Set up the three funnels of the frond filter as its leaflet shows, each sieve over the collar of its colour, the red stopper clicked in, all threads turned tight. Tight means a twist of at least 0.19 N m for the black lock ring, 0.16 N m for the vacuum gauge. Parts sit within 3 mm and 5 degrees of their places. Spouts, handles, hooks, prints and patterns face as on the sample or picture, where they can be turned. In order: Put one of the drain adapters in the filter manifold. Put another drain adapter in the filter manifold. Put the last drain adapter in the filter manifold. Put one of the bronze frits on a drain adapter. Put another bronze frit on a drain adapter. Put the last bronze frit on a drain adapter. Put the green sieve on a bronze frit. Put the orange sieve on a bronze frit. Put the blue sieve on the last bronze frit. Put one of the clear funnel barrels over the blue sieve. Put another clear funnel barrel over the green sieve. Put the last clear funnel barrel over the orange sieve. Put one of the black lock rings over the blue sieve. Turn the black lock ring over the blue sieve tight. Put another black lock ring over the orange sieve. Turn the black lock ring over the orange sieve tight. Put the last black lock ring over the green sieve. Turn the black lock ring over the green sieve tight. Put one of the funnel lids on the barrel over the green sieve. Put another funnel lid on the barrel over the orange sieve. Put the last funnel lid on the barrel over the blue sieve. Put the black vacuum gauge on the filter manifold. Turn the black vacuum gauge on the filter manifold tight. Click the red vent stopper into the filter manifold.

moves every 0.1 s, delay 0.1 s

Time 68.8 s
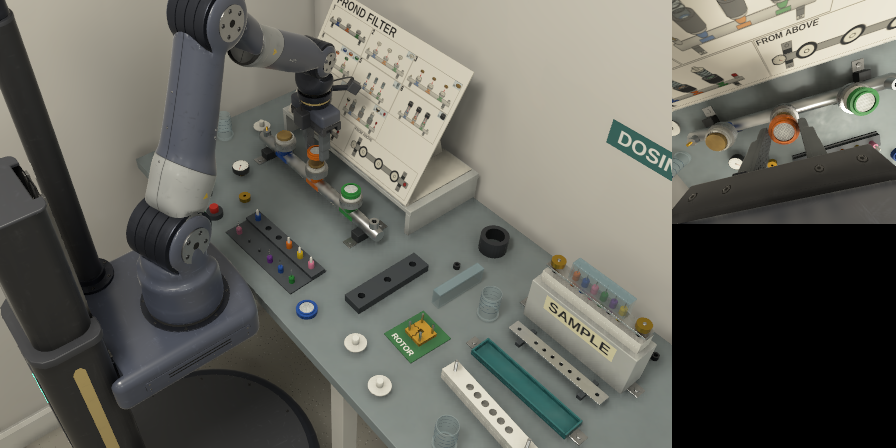C546 R487749548500600500559500420041e449639493

R501499498
hold
hold
hold
R499506499
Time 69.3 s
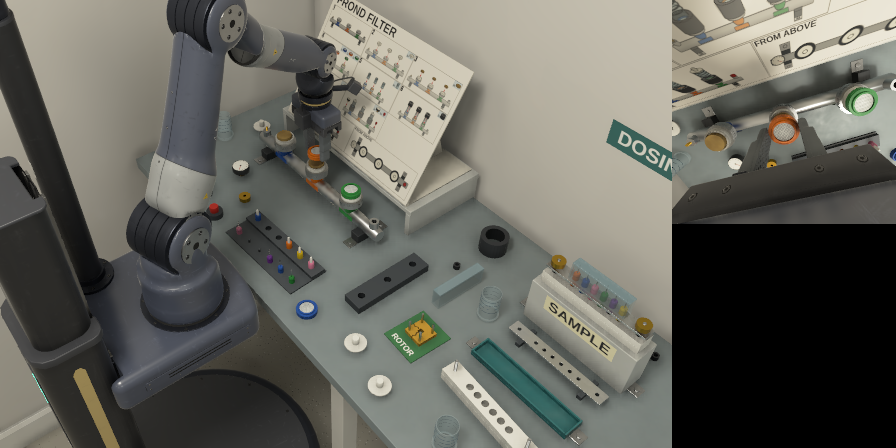C546 R488749548500600500559500420041e449639493

R498512499
R498513500
R499510499
R500507499
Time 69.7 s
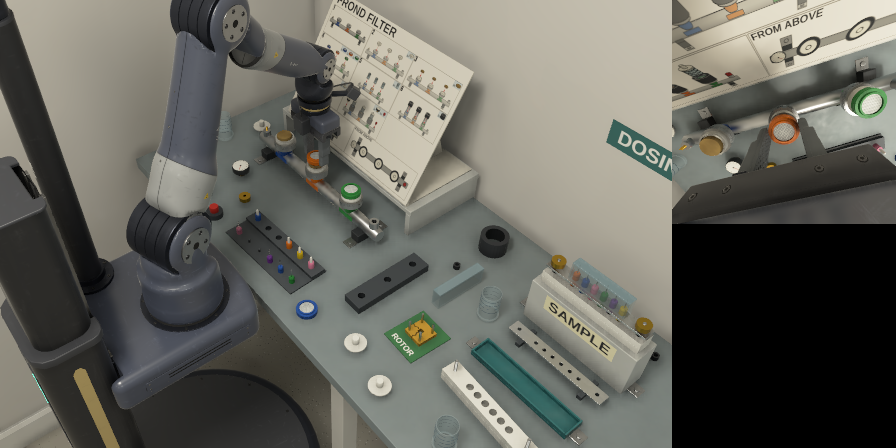C546 R487753548500600500559500420041e450640495

R500504499
hold
hold
R500501499500499500513
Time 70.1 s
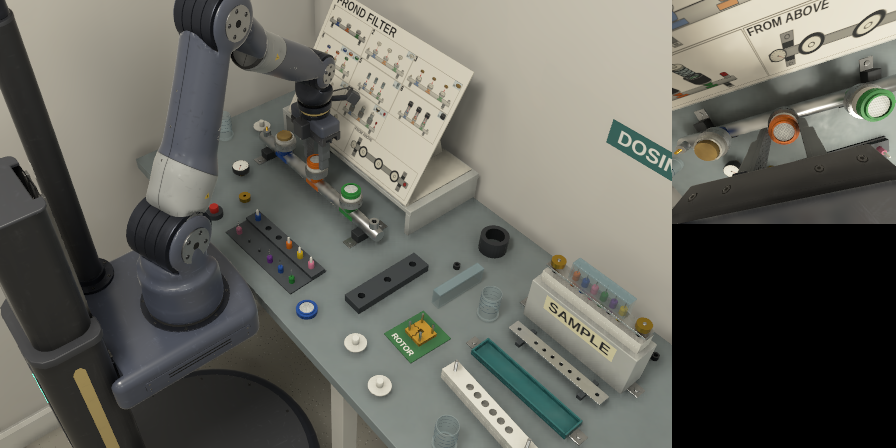C546 R487756548500600500559500420041e451641496

hold
R500500499500500500500
hold
R500498499
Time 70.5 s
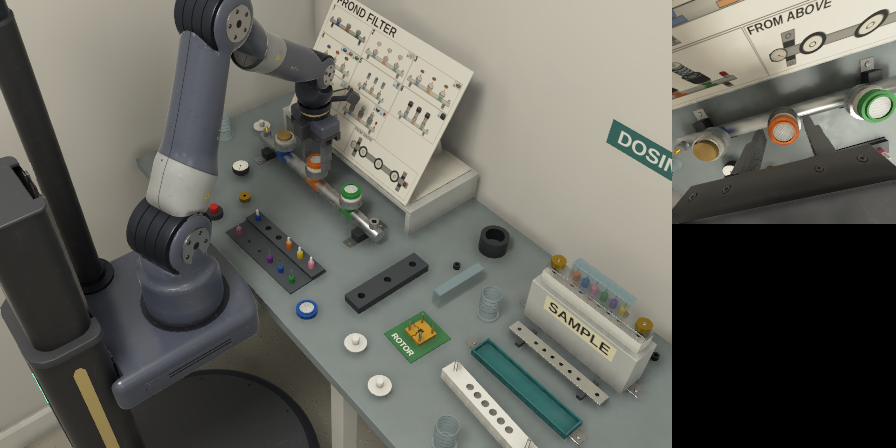C546 R487756548500600500560500420054e451641496

R500492499
R500486496
R499485480
R498487461
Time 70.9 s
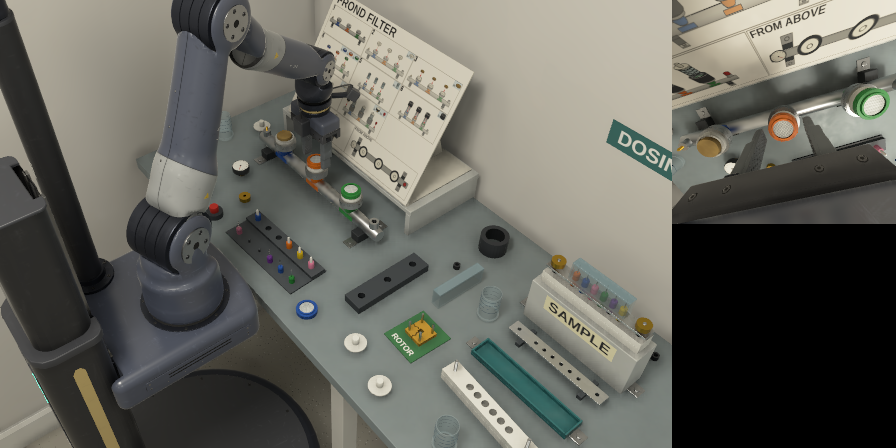C546 R487753547500600500560500420054e450640495

R498492447
R498497440
R498500438
R498501436
